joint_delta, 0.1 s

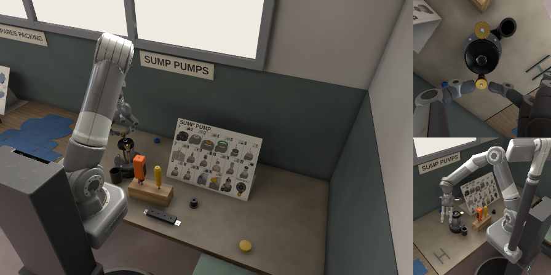R joints 10 32 41 110 -43 56 -102, 527 200 196, 1 0 -100, -69 72 -1, 24, tips 0 -25 158, 30 125 157, 0 22 160, -30 124 157. Torso joints 789. Base. Camera -397 -571 1029, 76 28 -59, 37 -93 4

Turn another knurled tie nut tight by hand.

R499501498499501500504499t500502500i500500500m500499500r500500500 B500500500
